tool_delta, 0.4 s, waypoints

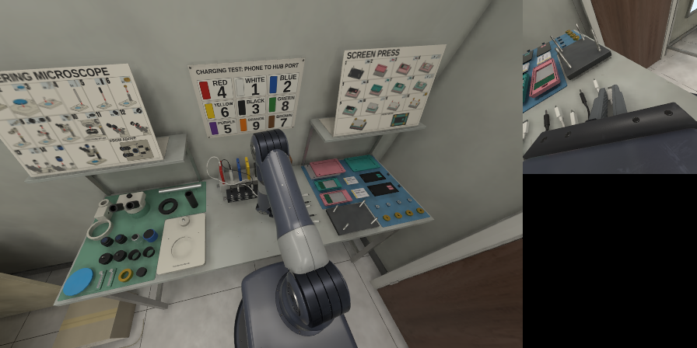R 215 748 361, 89 40 -21, -23 0 -97, 11. Base. Head -12 48. Camera 762, 0 74 67, 100 0 0

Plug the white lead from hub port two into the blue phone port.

R505501495500499500489 B500500500 E500500
